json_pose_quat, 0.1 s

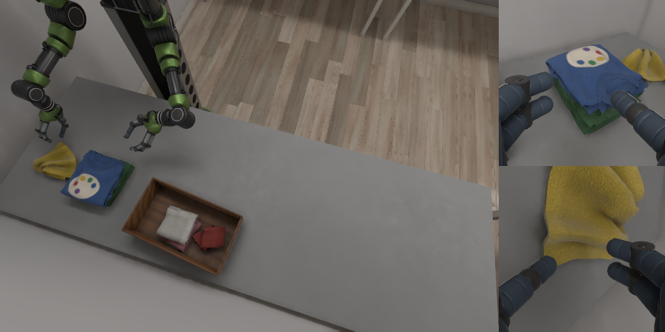R 463 -270 869, 66 -12 -74, 73 -13 67, 43, tips 0 -31 145, 12 30 147, -12 30 147. L 433 171 1001, 74 -59 -31, -62 -78 0, 50, tips 0 34 146, 12 -33 147, -12 -33 147. Base. Camera 697 722 1835, -33 -9 -94, -27 96 1
{"right": {"position": [0.463, -0.270, 0.869], "rotation": [0.275, 0.716, 0.599, 0.229], "gripper": 0.043, "thumb": [0.000, -0.031, 0.145], "index": [0.012, 0.030, 0.147], "middle": [-0.012, 0.030, 0.147]}, "left": {"position": [0.433, 0.171, 1.001], "rotation": [0.194, 0.765, -0.266, 0.553], "gripper": 0.050, "thumb": [0.000, 0.034, 0.146], "index": [0.012, -0.033, 0.147], "middle": [-0.012, -0.033, 0.147]}, "base": [0.000, 0.000, 0.000]}

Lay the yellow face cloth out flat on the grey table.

{"right": {"position": [0.462, -0.266, 0.843], "rotation": [0.288, 0.750, 0.556, 0.212], "gripper": 0.044, "thumb": [0.000, -0.031, 0.146]}}
